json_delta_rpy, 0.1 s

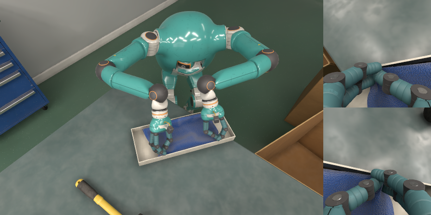R 710 -214 47, 59 2 -81, 38 -89 26, 0, tips 0 -1 144, 12 -1 145, -12 12 147. L 667 18 42, 54 22 -81, -1 -97 -26, 0, tips 0 3 141, 12 -2 142, -12 -9 145. Camera 1039 -243 773, -60 5 -80, 9 100 -1

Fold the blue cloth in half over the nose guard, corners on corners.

{"right": {"position": {"x": 0.6, "y": 0.5, "z": 0.6}}, "left": {"position": {"x": 0.9, "y": 0.3, "z": 0.8}, "middle": {"middle_x": 0.0, "middle_y": 1.1, "middle_z": -0.3}}}
